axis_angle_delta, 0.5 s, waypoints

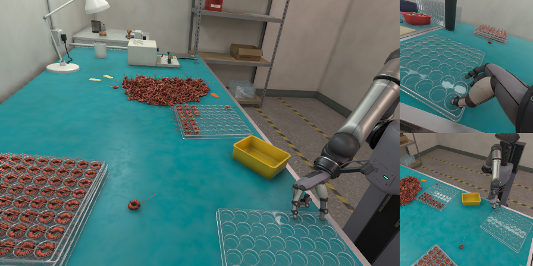R 478 137 21, 9 58 -81, 99 -15 0, 36, tips 13 6 105, 13 73 105, 5 37 63, -8 34 56. Camera 861 469 449, -22 -84 -49, -98 19 11

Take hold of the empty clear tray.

position: 0.1 0.1 -0.6; gripper: 3.6; thumb: 0.0 0.0 0.0; index: 0.0 0.0 0.0; middle: 0.0 0.0 -0.1; ring: 0.0 0.0 -0.1
